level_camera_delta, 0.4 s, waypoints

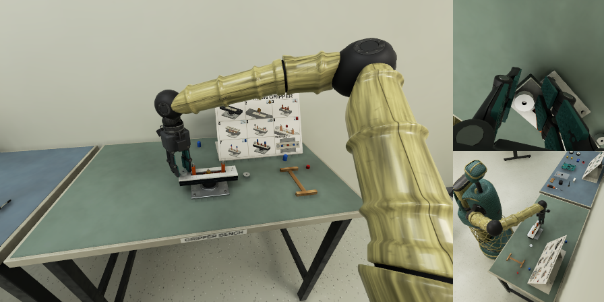R -167 396 524, 0 100 -1, 78 0 63, 33. Head -14 32. Camera 487, 0 53 85, 100 0 0

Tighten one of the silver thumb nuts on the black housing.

R494500487500411500500
